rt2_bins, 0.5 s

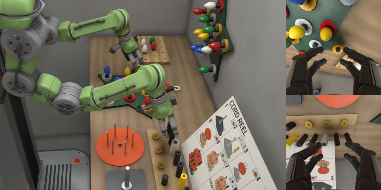R 540 -270 972, 34 0 -94, 0 100 0, 61, tips 18 -38 147, 18 38 147, -18 38 147, -18 -38 146. L 459 178 938, 32 12 -94, -36 93 0, 50, tips 18 33 146, 18 -33 146, -18 -27 145, -18 26 145. Base. Camera 292 -1079 1879, 13 73 -67, 99 -12 6

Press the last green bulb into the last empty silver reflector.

0 128 128 128 128 128 128 132 128 128 128 128 128 128 128 128 128 128 128 128 174 205 135 128 129 160 157 128 128 128 128 130 129 128 127 128 128 129 128 128 128 128
